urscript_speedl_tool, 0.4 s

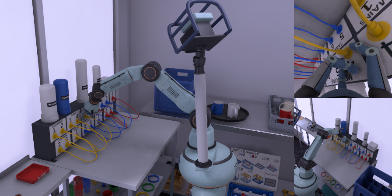R -369 747 1765, -37 84 40, -86 -47 18, 42, tips 0 28 102, 27 11 147, -28 11 146. Base. Camera 889, 1 33 94, 100 -2 0

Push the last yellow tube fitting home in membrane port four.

speedl(in_tool([-0.004, -0.012, -0.003, -0.11, -0.01, 0.01]), a=5)
rq_move(186)
set_thumb([0.000, 0.000, 0.000])
set_index([-0.007, -0.031, -0.015])
set_middle([0.006, -0.043, -0.015])
set_base([0.000, 0.000, 0.000])
